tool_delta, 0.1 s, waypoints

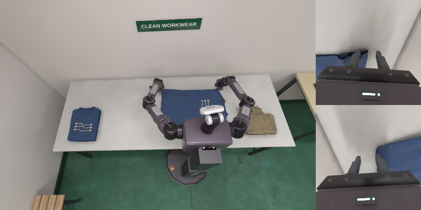R 555 1520 943, -7 94 34, -1 34 -94, 43. L -36 1521 936, 6 94 35, -4 -35 94, 43. Base. Camera 1554, -4 90 44, 100 4 0

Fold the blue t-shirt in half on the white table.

R500489473498500500501 L500511473503500500501 B500500500
